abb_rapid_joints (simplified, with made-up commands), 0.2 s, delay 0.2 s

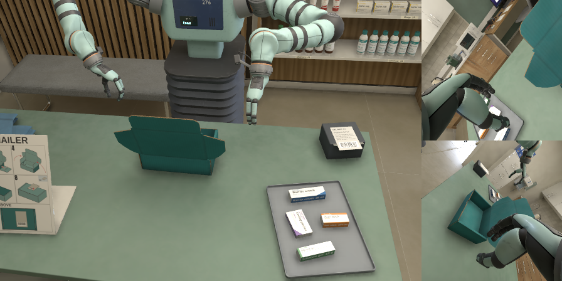R joints 128 75 -146 114 -8 21 81, 450 -226 211, 16 3 -99, 33 94 9, 35, tips 13 15 104, 18 63 105, 4 63 105. L joints 69 67 -52 103 85 -86 72, 562 253 262, 5 4 -100, -100 7 -4, 50, tips 13 -8 105, 17 -71 105, 4 -71 105. Torso joints 316. Base. Camera 1462 311 967, -73 -15 -67, -17 98 -4
T_ROB_R: MoveAbsJ [127.8,74.6,-146.3,114.0,-7.7,20.6,81.1], v10, fine, tool0;
T_ROB_R: g_MoveTo 35.2;
T_ROB_R: Set_thumb [12.7,15.3,104.3];
T_ROB_R: Set_index [17.7,62.8,105.5];
T_ROB_R: Set_middle [3.9,63.4,105.3];
T_ROB_L: MoveAbsJ [69.0,67.3,-51.8,102.7,85.4,-86.1,72.1], v10, fine, tool0;
T_ROB_L: g_MoveTo 50.1;
T_ROB_L: Set_thumb [12.7,-7.9,104.7];
T_ROB_L: Set_index [17.5,-70.7,105.2];
T_ROB_L: Set_middle [3.6,-70.6,105.5];
Set_torso [315.8];
Set_base [0.0,0.0,0.0];

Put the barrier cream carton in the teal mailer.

T_ROB_R: MoveAbsJ [127.8,74.7,-146.3,114.1,-7.7,20.6,81.1], v10, fine, tool0;
T_ROB_R: g_MoveTo 35.5;
T_ROB_R: Set_thumb [12.8,15.1,104.3];
T_ROB_R: Set_middle [3.8,63.9,105.2];
T_ROB_L: MoveAbsJ [76.9,62.1,-55.0,89.8,88.8,-97.1,87.4], v300, fine, tool0;
T_ROB_L: Set_thumb [12.9,-8.6,104.7];
T_ROB_L: Set_middle [3.6,-70.8,105.5];
